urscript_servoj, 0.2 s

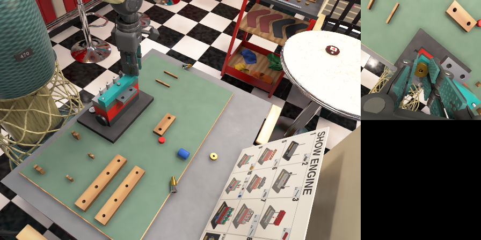R joints 148 -1 50 112 149 50 41, 539 163 183, 0 1 -100, 42 -91 -1, 21. Torso joints 559. Base. Camera 970 -283 724, -27 54 -80, 82 56 10
servoj([2.5860, -0.0105, 0.8665, 1.9494, 2.6073, 0.8679, 0.7162])
rq_move(207)
set_torso([0.559])
set_base([0.000, 0.000, 0.0000])

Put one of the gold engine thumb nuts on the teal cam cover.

servoj([2.6664, -0.0877, 0.7909, 1.9489, 2.7652, 0.8148, 1.0557])
rq_move(254)
set_base([0.000, 0.000, 0.0001])
